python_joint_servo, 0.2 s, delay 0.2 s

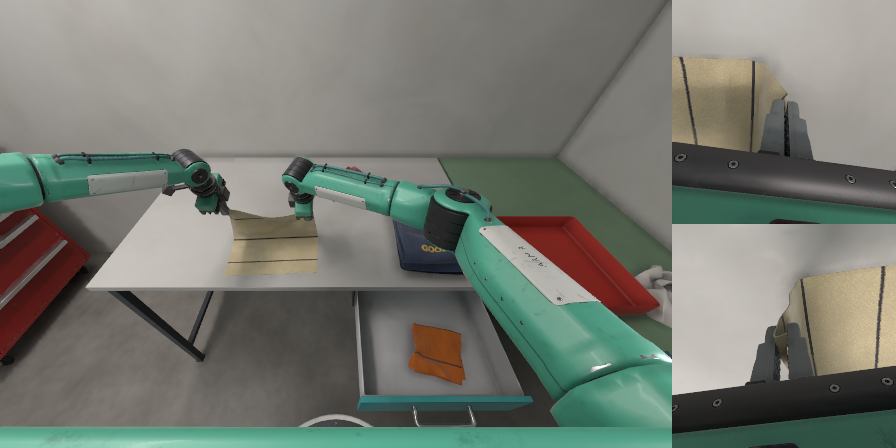R joints 78 -1 -89 59 63 -76 -27, 726 95 914, 30 1 -95, -95 -1 -30, 8. L joints 102 46 -123 84 90 -52 -50, 721 356 940, 31 -1 -95, 95 1 31, 2. Torso joints 676. Base. Head 0 45. Camera 139 3 1469, 70 0 -71, 0 -100 0
right.servo_j([1.362, -0.026, -1.556, 1.026, 1.108, -1.327, -0.480])
right.gripper.move(0.008)
left.servo_j([1.782, 0.805, -2.155, 1.471, 1.562, -0.902, -0.869])
left.gripper.move(0.002)
torso.move(0.676)
base.move(0.000, 0.000, 0.000)
head.move(0.001, 0.785)

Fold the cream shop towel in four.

right.servo_j([1.358, -0.029, -1.557, 1.016, 1.102, -1.318, -0.483])
right.gripper.move(0.005)
left.servo_j([1.776, 0.804, -2.154, 1.467, 1.556, -0.893, -0.867])
left.gripper.move(0.000)
head.move(0.001, 0.786)
